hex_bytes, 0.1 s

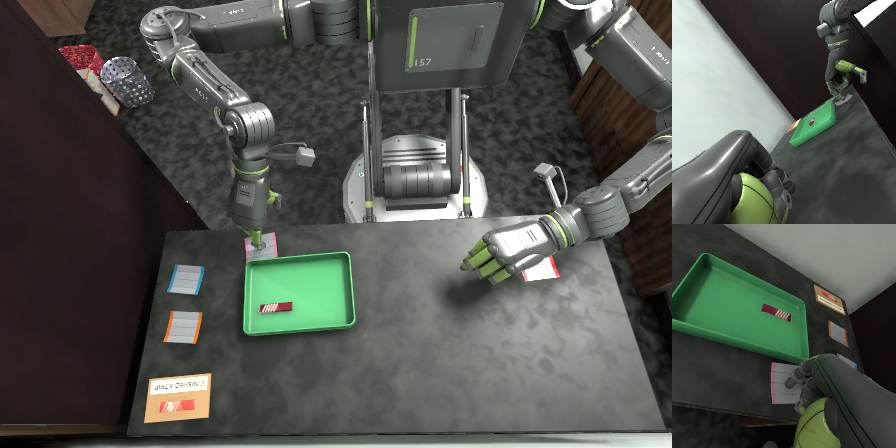R -196 714 361, 6 99 12, -33 13 -93, 44, tips 15 8 117, 15 90 123, 6 44 75, -10 40 66, -21 39 60. L 175 694 253, -56 80 -20, 76 60 26, 0, tips 21 -44 80, 18 -48 125, 6 -43 74, -10 -40 67, -22 -39 60. Base. Camera 1512, -8 89 45, 100 9 0

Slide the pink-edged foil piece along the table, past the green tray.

7EC7E87F080080080055E800800800800800800800800800800800800800800800800800800800800800FFF800800800800800800800800800800800800800800800800800800
